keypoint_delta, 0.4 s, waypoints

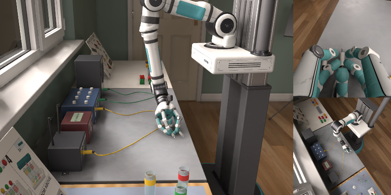R 118 605 1205, 21 58 -79, -69 66 30, 22, tips 0 -26 147, 23 -7 147, 8 7 145, 12 -17 93, -9 -6 145. Base. Camera 1357, 0 35 94, 100 -1 0

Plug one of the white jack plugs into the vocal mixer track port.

R500497500490510504511490496t500500500i500500500m489493492r500500500l510508492 B500500500
